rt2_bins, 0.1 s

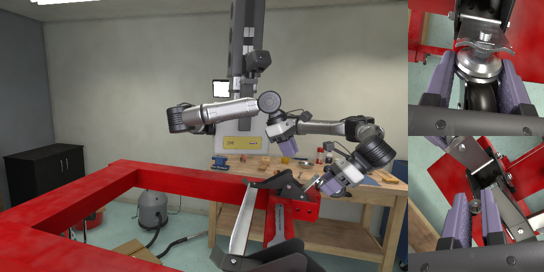R 560 48 1421, 17 42 -89, 70 -69 -19, 14. L 602 154 1318, -24 -62 -74, -93 36 0, 44. Base. Camera 1257 -275 1607, -98 6 -20, 5 100 3

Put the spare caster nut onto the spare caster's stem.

0 133 139 124 126 128 130 255 128 130 124 117 132 128 164 128 128 128
